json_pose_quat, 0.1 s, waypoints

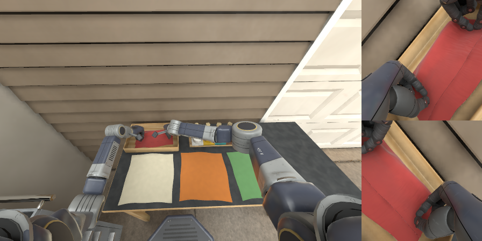R 598 59 21, 0 0 -100, 94 34 0, 0, tips 15 40 123, 17 53 125, 6 44 66, -10 41 59, -21 41 53. L 588 236 21, 1 0 -100, -94 35 -1, 0, tips 15 -39 124, 16 -54 125, 7 -44 72, -10 -40 64, -21 -39 58. Base. Camera 115 -2 673, 70 -3 -72, -4 -100 0
{"right": {"position": [0.598, 0.059, 0.021], "rotation": [0.001, 0.577, 0.817, 0.000], "gripper": 0.000, "thumb": [0.015, 0.040, 0.123], "index": [0.017, 0.053, 0.125], "middle": [0.006, 0.044, 0.066], "ring": [-0.010, 0.041, 0.059], "little": [-0.021, 0.041, 0.053]}, "left": {"position": [0.588, 0.236, 0.021], "rotation": [0.003, -0.569, 0.822, -0.001], "gripper": 0.000, "thumb": [0.015, -0.039, 0.124], "index": [0.016, -0.054, 0.125], "middle": [0.007, -0.044, 0.072], "ring": [-0.010, -0.040, 0.064], "little": [-0.021, -0.039, 0.058]}, "base": [0.000, 0.000, 0.000]}

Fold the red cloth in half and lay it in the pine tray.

{"right": {"position": [0.580, 0.060, 0.021], "thumb": [0.015, 0.039, 0.124], "index": [0.017, 0.055, 0.124], "middle": [0.006, 0.044, 0.072], "ring": [-0.010, 0.040, 0.064], "little": [-0.021, 0.040, 0.056]}, "left": {"position": [0.577, 0.236, 0.019], "rotation": [0.002, -0.574, 0.819, -0.001], "thumb": [0.015, -0.037, 0.125], "index": [0.016, -0.055, 0.125], "ring": [-0.010, -0.041, 0.064], "little": [-0.021, -0.039, 0.059]}, "base": [0.000, 0.001, 0.000]}
